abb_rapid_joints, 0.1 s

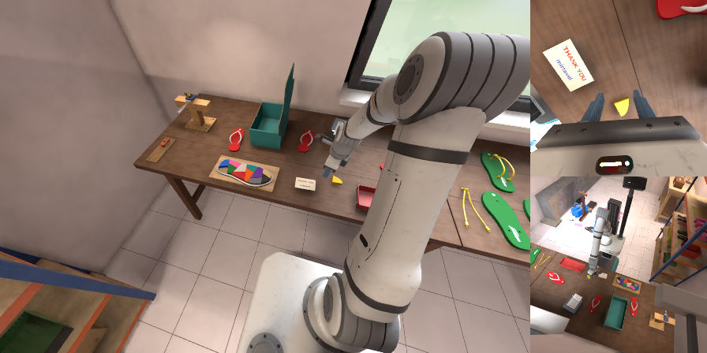R joints -6 27 118 4 26 -72, 551 58 69, 15 5 -99, 96 -26 13, 52. Torso joints 442. Base. Camera -5 171 685, 58 17 -80, 28 -96 0
MoveAbsJ [-5.9,27.2,117.7,3.9,26.2,-72.4], vmax, fine, tool0;
g_MoveTo 52.5;
Set_torso [442.2];
Set_base [0.0,0.0,0.0];

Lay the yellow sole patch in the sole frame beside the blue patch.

MoveAbsJ [-3.0,30.2,113.3,0.4,34.4,-68.9], vmax, fine, tool0;
Set_base [0.1,0.0,0.0];
